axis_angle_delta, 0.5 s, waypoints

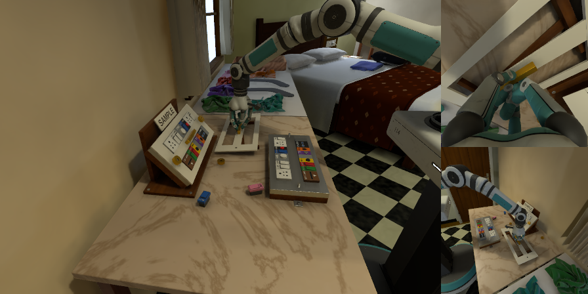R 632 -391 830, 0 0 -100, 100 -2 0, 13, tips 0 -8 148, -20 7 90, 9 15 150, -9 15 150, 14 4 117. Base. Camera 541 583 1294, 17 -84 -51, -99 -17 -5

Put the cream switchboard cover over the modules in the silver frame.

position: -6.4 7.0 5.3; rotation: -0.14 -0.99 0.04 1.3; gripper: 0.0; thumb: 0.0 1.5 -1.0; index: 0.0 -0.1 0.2; middle: -0.6 -1.2 -0.6; ring: 0.6 -1.1 -0.6; little: 0.3 0.1 -0.4
base: 0.0 0.0 0.0
